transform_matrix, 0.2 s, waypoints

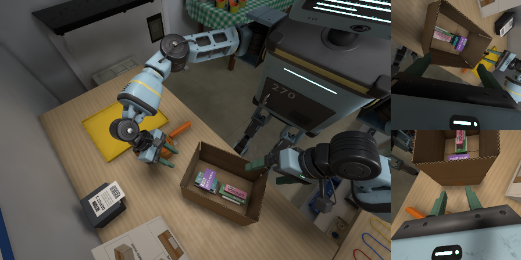R 566 -219 173, -32 56 -77, 88 48 -1, 44. L 454 58 296, 23 -41 -88, 43 -77 47, 108. Base. Camera 698 5 782, -39 -34 -85, -66 75 0
right matrix: -0.365 0.876 -0.316 0.566 0.675 0.483 0.558 -0.219 0.641 -0.009 -0.767 0.173; gripper: 0.044
left matrix: 0.873 0.431 0.226 0.454 0.487 -0.771 -0.409 0.058 -0.002 0.468 -0.884 0.296; gripper: 0.108
base: 0.000 0.000 0.000

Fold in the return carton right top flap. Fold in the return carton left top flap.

right matrix: -0.366 0.875 -0.317 0.565 0.674 0.483 0.558 -0.219 0.642 -0.009 -0.767 0.173
left matrix: 0.873 0.431 0.227 0.454 0.487 -0.771 -0.410 0.058 -0.002 0.468 -0.884 0.296
base: 0.007 0.031 -0.047
